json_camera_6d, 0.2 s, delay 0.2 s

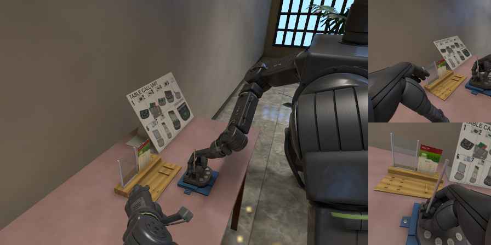R 40 188 853, -30 94 14, -71 -33 62, 18, tips 13 24 104, 20 56 105, 5 54 105, -8 34 51, -18 34 46. L -71 204 571, 22 42 88, 59 66 -46, 81, tips 13 10 103, 18 -89 104, 3 -89 105, -11 -90 102, -24 -88 86. Base. Camera 630, 0 -88 -47
{"right": {"position": [0.040, 0.188, 0.853], "rotation": [-0.631, -0.087, -0.771, -0.714, -0.325, 0.620], "gripper": 0.018, "thumb": [0.013, 0.024, 0.104], "index": [0.020, 0.056, 0.105], "middle": [0.005, 0.054, 0.105], "ring": [-0.008, 0.034, 0.051], "little": [-0.018, 0.034, 0.046]}, "left": {"position": [-0.071, 0.204, 0.571], "rotation": [0.778, -0.619, 0.103, 0.588, 0.662, -0.464], "gripper": 0.081, "thumb": [0.013, 0.010, 0.103], "index": [0.018, -0.089, 0.104], "middle": [0.003, -0.089, 0.105], "ring": [-0.011, -0.090, 0.102], "little": [-0.024, -0.088, 0.086]}, "base": [0.000, 0.000, 0.000]}

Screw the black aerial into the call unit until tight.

{"right": {"position": [0.039, 0.187, 0.852], "rotation": [-0.545, -0.053, -0.837, -0.794, -0.289, 0.535], "gripper": 0.018, "thumb": [0.013, 0.024, 0.105], "index": [0.020, 0.054, 0.105], "middle": [0.006, 0.054, 0.105], "ring": [-0.008, 0.034, 0.053], "little": [-0.018, 0.033, 0.049]}, "left": {"position": [-0.072, 0.204, 0.571], "rotation": [0.778, -0.619, 0.103, 0.588, 0.662, -0.464], "gripper": 0.081, "thumb": [0.013, 0.010, 0.103], "index": [0.018, -0.089, 0.104], "middle": [0.003, -0.089, 0.105], "ring": [-0.011, -0.090, 0.102], "little": [-0.024, -0.088, 0.086]}, "base": [0.000, 0.000, 0.000]}
